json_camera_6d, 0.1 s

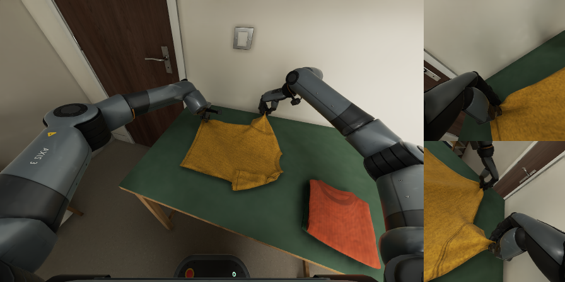R 267 -140 695, 9 59 81, -83 -40 38, 0, tips 18 42 122, 24 57 123, 6 52 125, -13 51 121. L -27 -122 758, 2 55 84, -11 83 -54, 0, tips 16 -32 123, 24 -48 124, 6 -48 125, -13 -47 121. Base. Head 0 46. Camera 525, 0 -70 -72
{"right": {"position": [0.267, -0.140, 0.695], "rotation": [-0.543, 0.707, -0.452, -0.834, -0.396, 0.384], "gripper": 0.000, "thumb": [0.018, 0.042, 0.122], "index": [0.024, 0.057, 0.123], "middle": [0.006, 0.052, 0.125], "ring": [-0.013, 0.051, 0.121]}, "left": {"position": [-0.027, -0.122, 0.758], "rotation": [0.994, 0.083, -0.073, -0.110, 0.831, -0.545], "gripper": 0.000, "thumb": [0.016, -0.032, 0.123], "index": [0.024, -0.048, 0.124], "middle": [0.006, -0.048, 0.125], "ring": [-0.013, -0.047, 0.121]}, "base": [0.000, 0.000, 0.000], "head": [0.001, 0.800]}

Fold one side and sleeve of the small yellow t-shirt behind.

{"right": {"position": [0.264, -0.143, 0.679], "rotation": [-0.542, 0.707, -0.454, -0.835, -0.395, 0.383], "gripper": 0.000, "thumb": [0.021, 0.066, 0.111], "index": [0.024, 0.048, 0.119], "middle": [0.006, 0.042, 0.120], "ring": [-0.013, 0.051, 0.121]}, "left": {"position": [-0.029, -0.123, 0.751], "rotation": [0.993, 0.084, -0.084, -0.116, 0.840, -0.529], "gripper": 0.000, "thumb": [0.020, -0.062, 0.112], "index": [0.022, -0.032, 0.116], "middle": [0.006, -0.039, 0.120], "ring": [-0.013, -0.047, 0.121]}, "base": [0.000, 0.000, 0.000], "head": [-0.001, 0.799]}
